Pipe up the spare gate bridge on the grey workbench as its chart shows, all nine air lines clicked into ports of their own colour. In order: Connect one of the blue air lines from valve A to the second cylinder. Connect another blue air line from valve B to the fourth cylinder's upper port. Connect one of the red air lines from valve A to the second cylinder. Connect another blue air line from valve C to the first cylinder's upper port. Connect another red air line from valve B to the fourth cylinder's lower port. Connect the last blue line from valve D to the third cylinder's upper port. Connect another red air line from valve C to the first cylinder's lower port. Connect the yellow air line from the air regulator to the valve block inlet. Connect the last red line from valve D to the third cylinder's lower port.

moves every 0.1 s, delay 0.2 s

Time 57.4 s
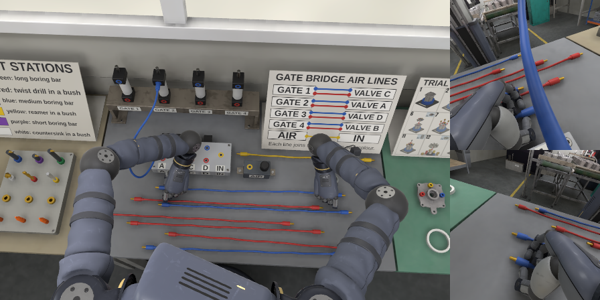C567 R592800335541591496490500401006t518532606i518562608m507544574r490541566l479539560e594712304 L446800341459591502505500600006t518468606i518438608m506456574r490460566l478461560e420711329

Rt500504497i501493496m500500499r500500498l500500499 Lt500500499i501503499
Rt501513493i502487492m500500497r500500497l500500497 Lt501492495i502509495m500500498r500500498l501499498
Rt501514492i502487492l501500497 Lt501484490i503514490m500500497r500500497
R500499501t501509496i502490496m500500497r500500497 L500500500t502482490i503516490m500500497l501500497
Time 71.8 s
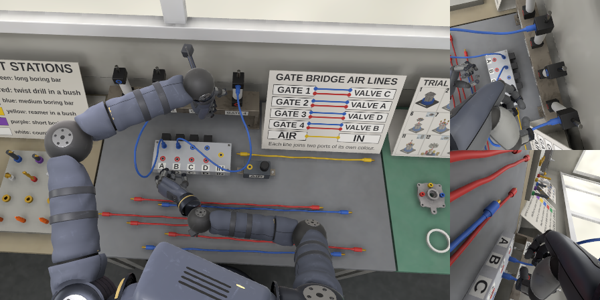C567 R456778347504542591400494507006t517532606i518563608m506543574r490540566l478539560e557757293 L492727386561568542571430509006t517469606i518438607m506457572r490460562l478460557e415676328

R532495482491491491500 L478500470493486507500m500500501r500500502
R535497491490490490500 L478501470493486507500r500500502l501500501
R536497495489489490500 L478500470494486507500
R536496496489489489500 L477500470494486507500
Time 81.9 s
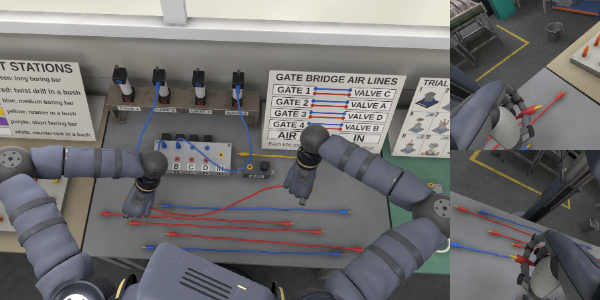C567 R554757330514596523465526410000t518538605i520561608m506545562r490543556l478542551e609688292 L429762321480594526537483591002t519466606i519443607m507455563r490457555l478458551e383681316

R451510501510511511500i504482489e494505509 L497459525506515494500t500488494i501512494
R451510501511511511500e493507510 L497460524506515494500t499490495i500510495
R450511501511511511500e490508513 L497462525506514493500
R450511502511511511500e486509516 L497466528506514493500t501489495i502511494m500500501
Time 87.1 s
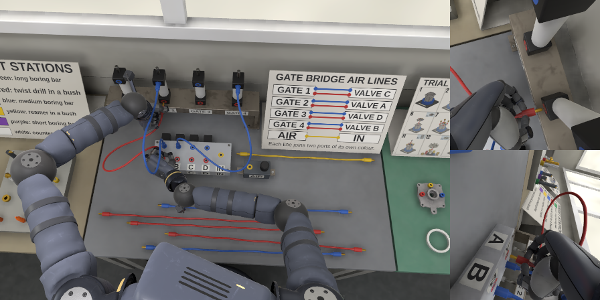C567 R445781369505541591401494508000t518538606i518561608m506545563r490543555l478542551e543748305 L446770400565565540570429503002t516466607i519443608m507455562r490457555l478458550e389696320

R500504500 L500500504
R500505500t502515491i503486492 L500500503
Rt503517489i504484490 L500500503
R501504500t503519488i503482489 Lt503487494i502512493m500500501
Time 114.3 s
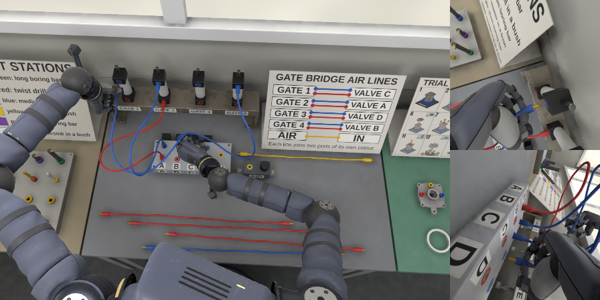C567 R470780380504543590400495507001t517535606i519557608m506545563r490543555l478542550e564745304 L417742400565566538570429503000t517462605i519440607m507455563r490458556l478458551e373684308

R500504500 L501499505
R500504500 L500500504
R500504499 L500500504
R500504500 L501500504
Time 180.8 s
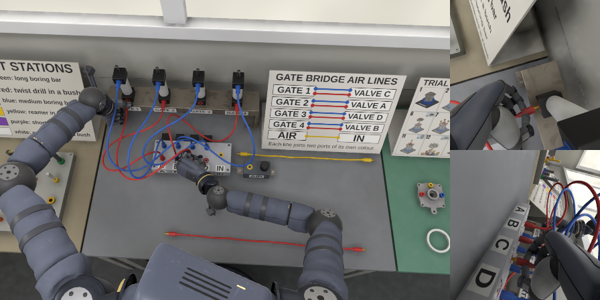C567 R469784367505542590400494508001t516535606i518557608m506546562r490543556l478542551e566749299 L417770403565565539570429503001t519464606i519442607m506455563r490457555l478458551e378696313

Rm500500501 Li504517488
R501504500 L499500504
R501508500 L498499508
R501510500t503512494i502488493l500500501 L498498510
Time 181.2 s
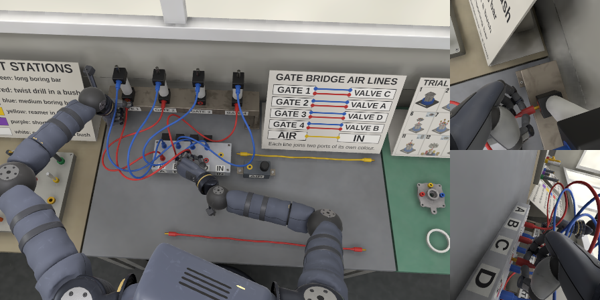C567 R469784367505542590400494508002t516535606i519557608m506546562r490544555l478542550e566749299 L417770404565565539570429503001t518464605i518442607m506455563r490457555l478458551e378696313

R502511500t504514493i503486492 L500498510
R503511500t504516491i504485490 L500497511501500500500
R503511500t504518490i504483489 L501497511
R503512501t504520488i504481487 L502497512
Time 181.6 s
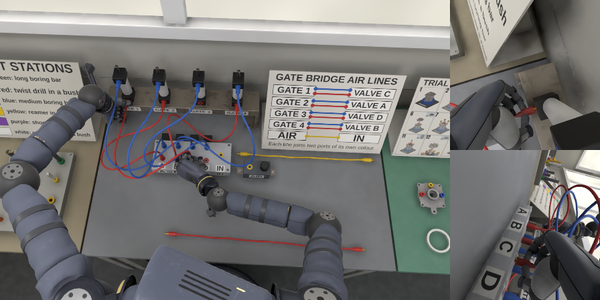C567 R469785367504542591400494508001t515535606i518557608m506546562r490544555l478542551e566751298 L416769405565566539570429503001t517464605i518442607m506455563r490457555l478458551e380697314

R503512502t505520488 L503498511t504482489
R503512503i505480487 L504499511t504481489i504519488
R503511504t506520488 L504500511
R503510503 L502499509
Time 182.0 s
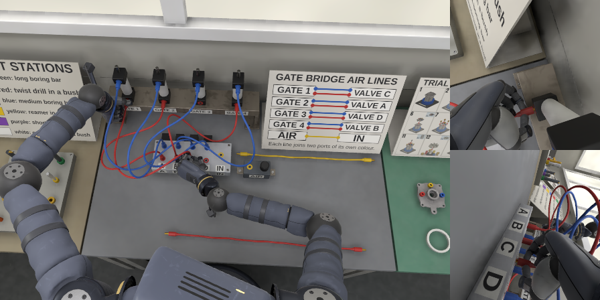C567 R469786367504542591400494507001t514536606i519558608m506546562r490544555l477542551e566751297 L416769406564566539570429503001t516464605i518441607m506455563r490457555l478458551e381697315

R502508501 L501498508
R501505501 L501499505
R501501501 L501499502
R500498501 L500500498
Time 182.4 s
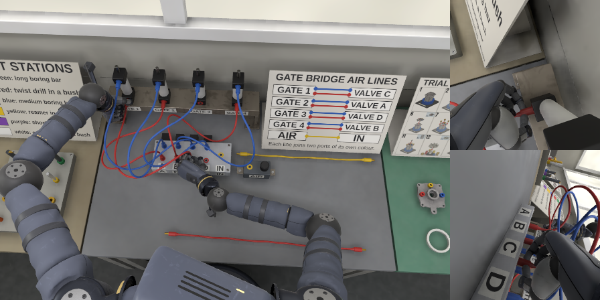C567 R469787367504542591400494508001t514536606i518558608m506546562r490544555l477542551e566751297 L416769407564566539570429503000t516464605i518442607m506455563r490457555l478458551e381698315

R500496501 L500501496
R500495501 L500501496t503482489i503518489
R500496501 Lt502486492i503515492
Lt502484490i503516490
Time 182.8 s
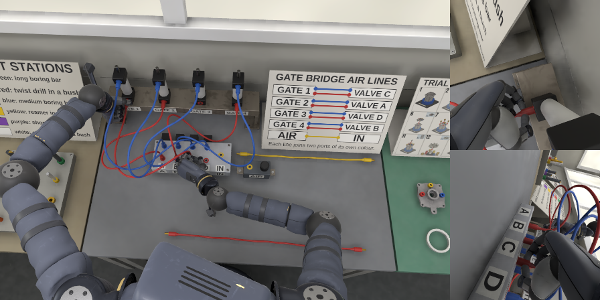C567 R469786367505543590400495508001t516535606i518557608m506546562r490544555l478542551e566751298 L416770406565565540570429502001t517464606i519442607m506455563r490457555l478458551e379697314

Lt502482489i503518489
R500499499500500500500 L500499499t503481488i504519488
hold
hold
hold
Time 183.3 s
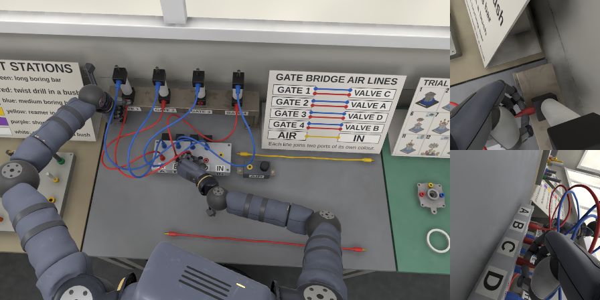C567 R469786367505543590400495508001t516535606i518557608m506546562r490544555l478542551e566751298 L416770406565565539570429502001t517464606i519442608m506455563r490457555l478458551e379697314

R500499499 L500499499
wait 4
Rt504519489i504483488m500499501r500499501l501499501 Lt501490494i502510494
Rt502510494i502491494m500499505r500500503l500500502 Lt499500500i500501500
Rt501500500i500501499m500499507r500497508l501497505 Lt500502500i500499500
Rt501496501i499505500m500498508r500498506l501498504 Lt500503501i499498500
Ri499506500m500500504l501499503 Lt500502499i499497499
Rt501497500m500500502r500500502l500500502 Li500498499
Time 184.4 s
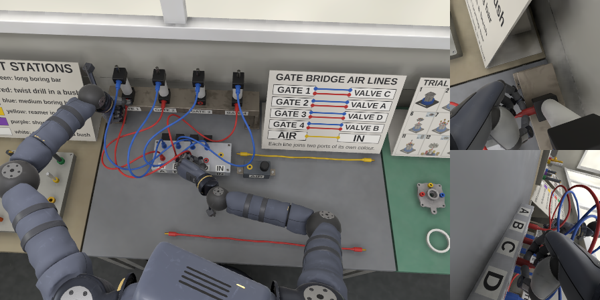C567 R469786367505543590400495508002t516534606i518558608m506544567r490543559l478541553e566751298 L416770406565565539570429503003t517466606i519441608m506455563r490457555l478458551e379697314

Ri500501500m500500502r500500502
Rt500500499m500500502r500500502l500500502 Li500499500m500501502r500501502l500501501
R500497492t500501500m500500502r500500502 L499499499t500500501m500501506r500502506l500501504
R499490478501500501500m500500502l500500502 L497497497m500502507r500501504l500501503
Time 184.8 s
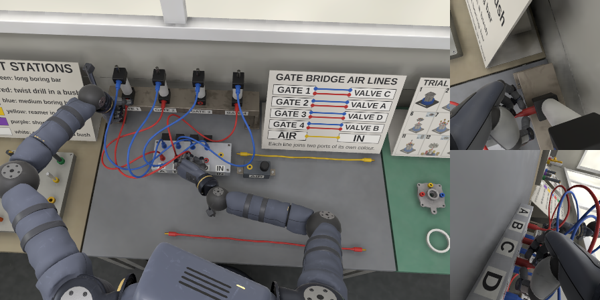C567 R469786367505543590400495508008t517531607i518563608m506544572r490541564l478540557e566751298 L416769406565565539570429503007t517468606i518438607m506455563r490457555l478458551e379697314

R498486465r500499501 L495495495m500501507r500503504l501501505
R497485455 L494494495m500500506r500501505l500500503
R499486451499501500500l501499501e506508487 L494494496l500500503
R504486452498502501500e507508485 L494495496r500499503
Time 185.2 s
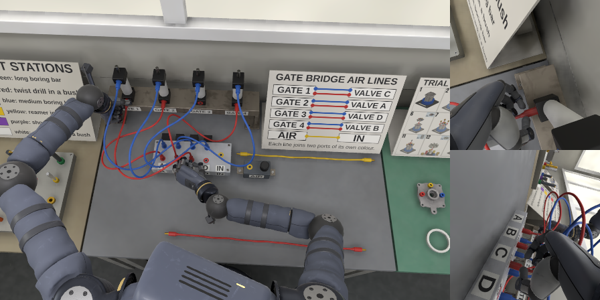C567 R469782358504542591400494508007t518531607i518563608m507543574r490541566l478540559e568752295 L415768405565565539570429503006t517468606i518438607m506457570r490459560l478460555e378696313

R515487461496505504500e513507482 L495494496r500500502l500500501
R529489477493508508500e522503481 L494493496l500500501
R538490490490510511500e529498481 L493492496l501501502
R540491496489511511500e531494481 L493492496
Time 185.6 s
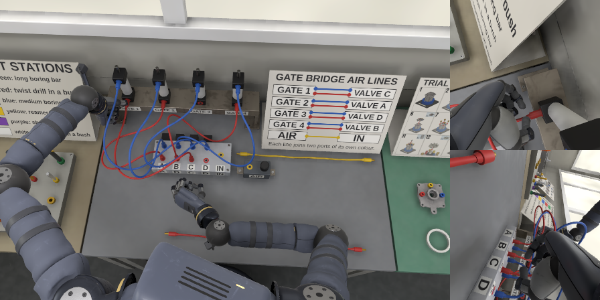C567 R471776338506545589401491511006t518532607i518563608m507543574r490540566l479539560e572756288 L412766403565565539570429503006t517468607i518437608m506457574r490460565l478460558e375695311

R540491499490511511500e530491482 L493492495
R540492500490511511500e531489482 L492492495
R540492499490511511500e531486482 L492491495
R540492499490511511500 L493490495
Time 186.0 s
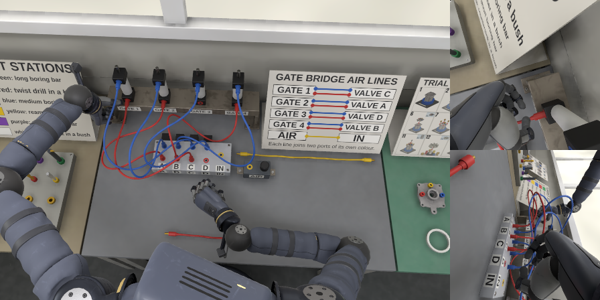C567 R488772335510560579407478529006t518532607i518563608m507543574r490540566l479539560e586753280 L409763401565565539570429503006t517468607i518437608m506457574r490460566l479461560e372693308

R540492499490511511500 L494490495
R540492499490511511500 L494490496
R541492500489511511500 L494490496
R542493500489510511500 L495489496
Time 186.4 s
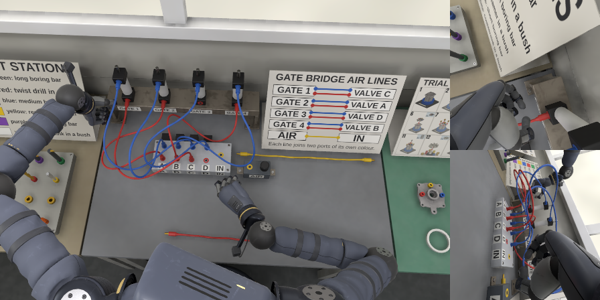C567 R506770334511573567417469547006t518532607i518563608m507543574r490540566l479539560e599746272 L406759399565565539570429503006t517468607i518437608m506457574r490460566l479461560e370692305

R545496502490510511500 L496489496
R549499505491510510500e529458476 L496489496
R551502508491510509500e526455477 L497488496
R551504510492509509500 L498488497
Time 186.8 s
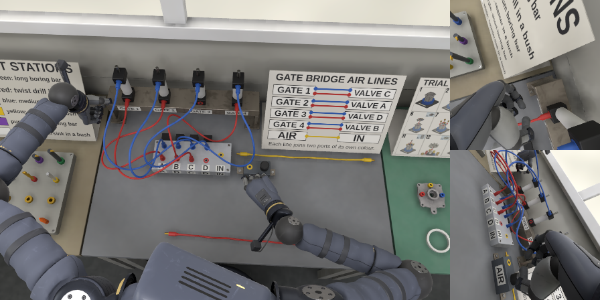C567 R524767334507585553432465564006t518532607i518563608m507543574r490540566l479539560e613733262 L404754397565565539570429503006t517468607i518437608m506457574r490460566l479461560e367690303

R551506511492508509500 L498488497
R551507511492508508500 L498488497
R551506511492508508500 L499488497
R550506510492508508500 L500488498
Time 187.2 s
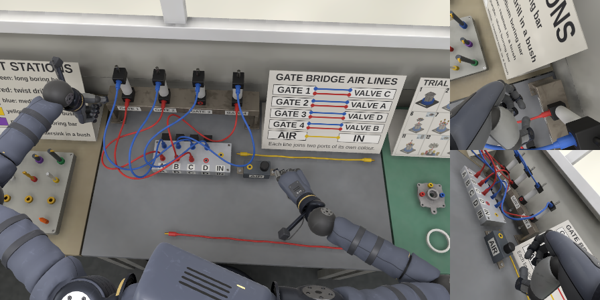C567 R546769338501591541447466577006t518532607i518563608m507543574r490540566l479539560e622714252 L403749396565565539570429503006t517468607i518437608m506457574r490460566l479461560e366688301

R549505510493508508500 L500488498
R546505509493507508500 L500489498
R542505508493506507500 L500490498
R537504508494506506500 L500491498
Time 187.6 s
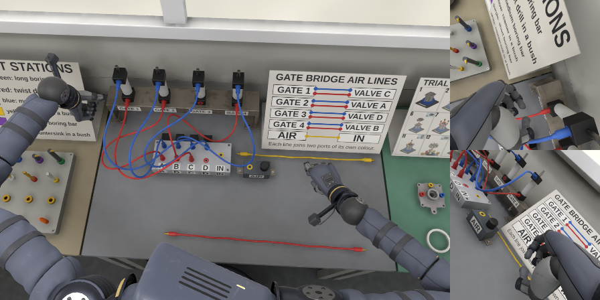C567 R568772342493595530461470587006t518532607i518563608m507543574r490540566l479539560e624703247 L402743395565565539570429503006t517468607i518437608m506457574r490460566l479461560e365687300

R533504507495506506500 L500492499
R532504506495505505500 L500493499
R534504507495505505500 L500493498
R536504507494506506500 L500493498
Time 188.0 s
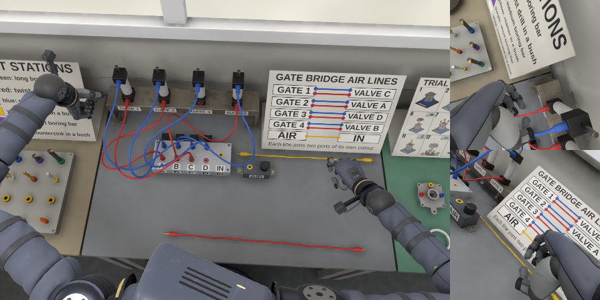C567 R585774345486597522471475592006t518532607i518563608m507543574r490540566l479539560e625699246 L402739394565565539570429503006t517468607i518437608m506457574r490460566l479461560e365686299

R539504508494506507500 L500493499
R544505509493507508500 L500492499
R548507511493508508500 L500491498
R547509514492508508500 L500491498
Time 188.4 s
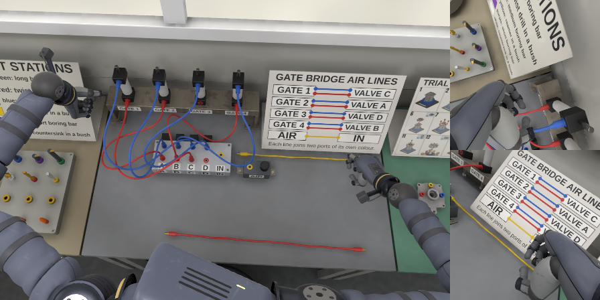C567 R600776348479597515482481596006t518532607i518563608m507543574r490540566l479539560e625701247 L402736393565565539570429503006t517468607i518437608m506457574r490460566l479461560e364685298

R543513517492508508500 L500492499
R536517522493508508500e489526534 L500493499
R528519524494507507500 L500493499
R520519524494506505500 L500494499
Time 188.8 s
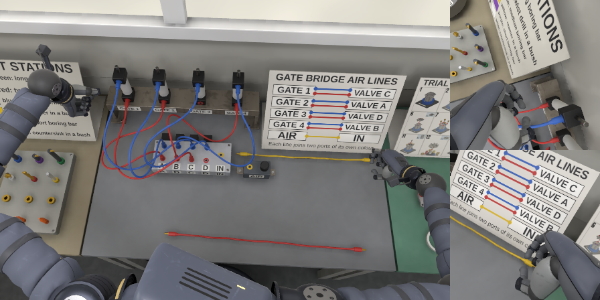C567 R620780354468594507495491599006t518532607i518563608m507543574r490540566l479539560e623710255 L402733392565565539570429503006t517468607i518437608m506457574r490460566l479461560e364684298

R514517519495505503500 L499495499
R507509510498503501500 L499497499
hold
hold
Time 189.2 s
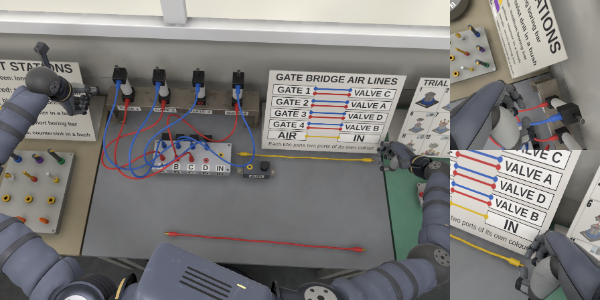C567 R629788364459591502504500600006t518532607i518563608m507543574r490540566l479539560e615720273 L402730392565565539570429503006t517468607i518437608m506457574r490460566l479461560e364683297

hold
hold
hold
L500501501
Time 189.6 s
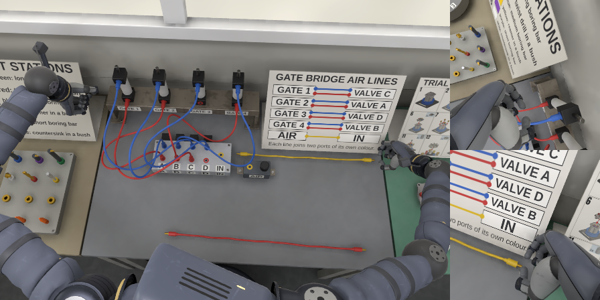C567 R629788364459591502505500600006t518532607i518563608m507543574r490540566l479539560e614720274 L402730392565565539570429503006t517468607i518437608m506457574r490460566l479461560e364683297

hold
hold
R495505502t500499500i500501500
R489510504499499500500
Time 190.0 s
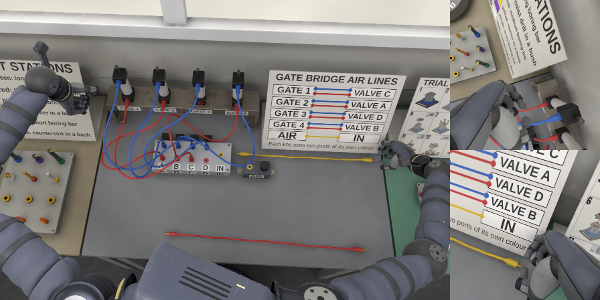C567 R629788365460591502505500600006t518532607i518563608m507543574r490540566l479539560e614720274 L402730392565565539570429503006t517468607i518437608m506457574r490460566l479461560e364683297

R484512505
R485513505 L500500500
R491515502
R497515498
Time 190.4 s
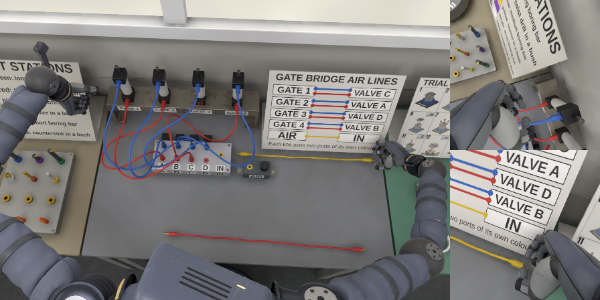C567 R625792366460591501504501600007t517531607i518564608m506543574r490540566l479539560e613722275 L402730392565565539570429503006t517468607i518437608m506457574r490460566l479461560e364683297

R499510487
R499504478
R500500482500500501500
R500500493
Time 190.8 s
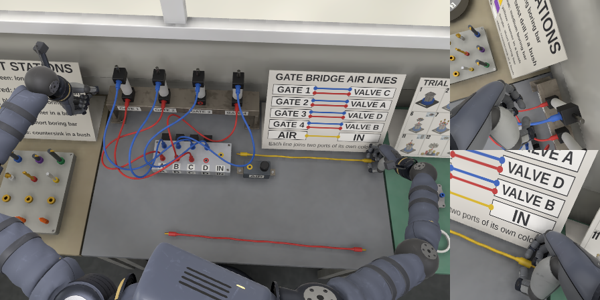C567 R623798364460592501504501600008t517531607i518564608m506543574r490540566l479539560e613725273 L402730392565565539570429503006t517468607i518437608m506457574r490460566l479461560e364683297

R499503503
R500507507
R500506505
R500504502
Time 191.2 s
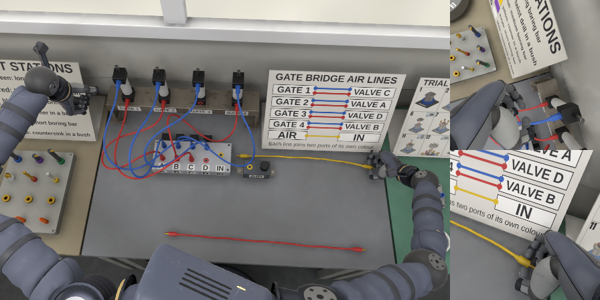C567 R623798360459591501504501600008t517531607i518564608m506543574r490540566l479539560e615724269 L402730392565565539570429503006t517468607i518437608m506457574r490460566l479461560e364683297

hold
R500502499
hold
Rt499499500
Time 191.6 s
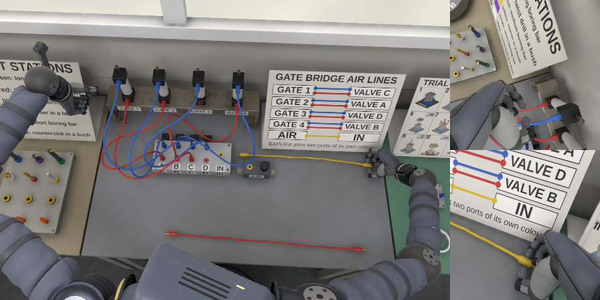C567 R623800362459591501504500600008t518531606i518564608m506543574r490540566l479539560e613726272 L402730392565565539570429503006t517468607i518437608m506457574r490460566l479461560e364683297

Rt499504500i500496500
Ri500495500
Rt500504500
Rt500500501i500499500
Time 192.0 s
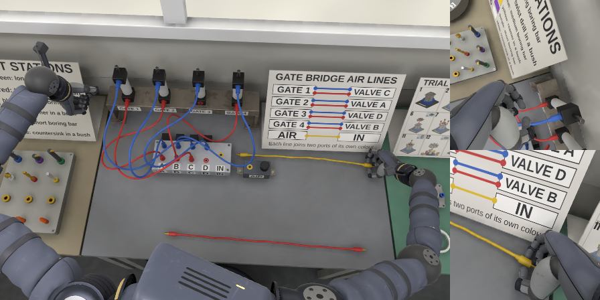C567 R623800362459591501504500600007t518531606i518563608m506543574r490540566l479539560e613726271 L402730392565565539570429503006t517468607i518437608m506457574r490460566l479461560e364683297

Rt500505497i501494497m500500498r500500499l500501499
Rt502513492i503487492m500500497r500500497l500500497
R500501500t502518488i504482488m500500497l501500497
R500496500t502515492i503485491m500500497r500500497l501500497
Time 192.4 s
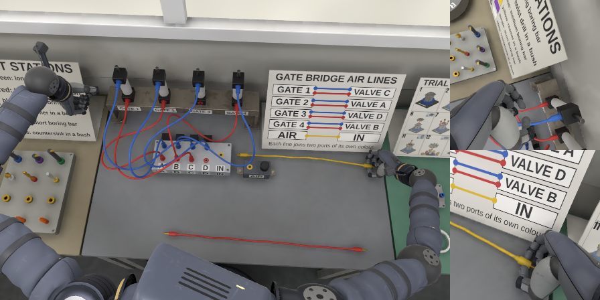C567 R623800362459591501504500600003t518534606i518560608m507543574r490540566l479539560e613726271 L402730392565565539570429503006t517468607i518437608m506457574r490460566l479461560e364683297

R500489499t501511495i501487494m500500497r500500497l501501497
R500482497t501506498i501492497m500500497
R500481496m500500497r500500497l500500498e509485490
R500487497m500500497r500500497l500500498
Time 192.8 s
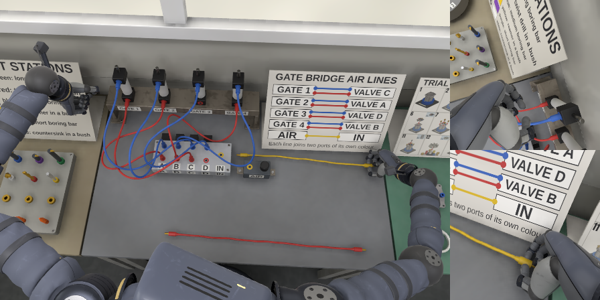C567 R623798361459591501504501600000t517536605i518558607m507543570r490540562l479539556e614724270 L402730392565565539570429503006t517468607i518437608m506457574r490460566l479461560e364683297

Rm500500497l500500498
hold
Rm500500497r500501498l500501498
hold
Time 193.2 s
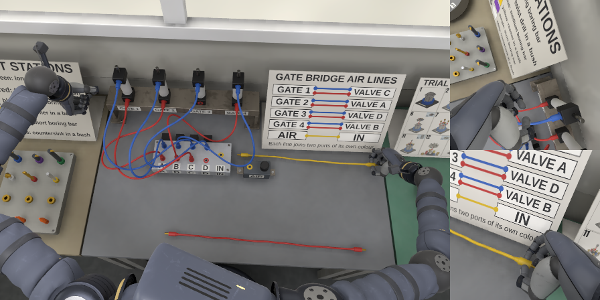C567 R623793360459591501504501600001t517535606i518558607m507543566r490540559l479540553e617720267 L402730392565565539570429503006t517468607i518437608m506457574r490460566l479461560e364683297

hold
Rm500502499r499502499l500501499
hold
hold
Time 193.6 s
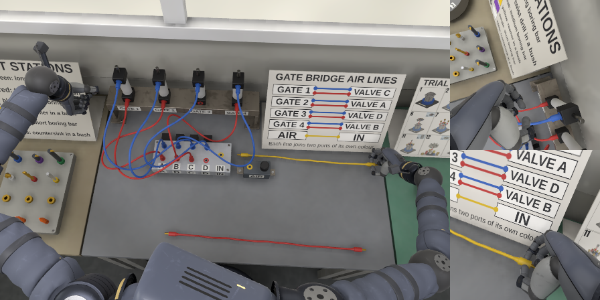C567 R623793360459591501504501600001t517535606i518558607m507544563r491541557l479541551e617720268 L402730392565565539570429503006t517468607i518437608m506457574r490460566l479461560e364683297

hold
hold
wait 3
R500485497500500494500
R499469495500500488500
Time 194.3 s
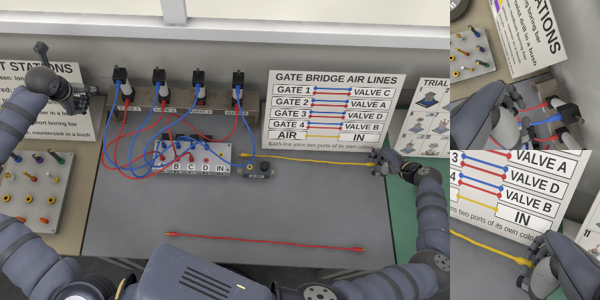C567 R623793360459591501504501600002t517535606i518558607m507545563r490542556l478542551e617720268 L402730392565565539570429503006t517468607i518437608m506457574r490460566l479461560e364683297

R500458493500500484500t502509495i502491495r500501500
R498455492499500483500t502511494i502489494
R498453493499500483500t502513493i502488492
R498453493499500484500t502515492i503486491
